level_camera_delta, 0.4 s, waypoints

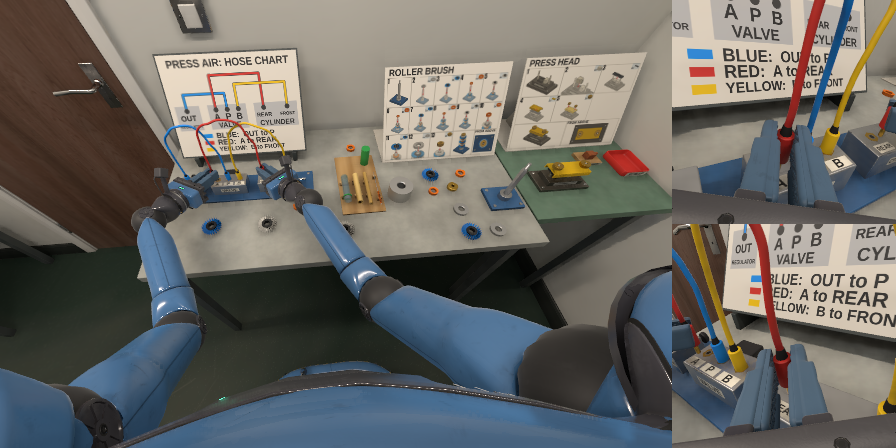R -226 604 606, -69 16 70, 71 0 70, 13. L -382 604 587, 41 17 90, 91 -1 -41, 13. Base. Camera 696, 0 83 56, 100 0 0

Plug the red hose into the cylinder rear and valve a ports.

R499506508500501500487 L498505511500500500487 B500500500
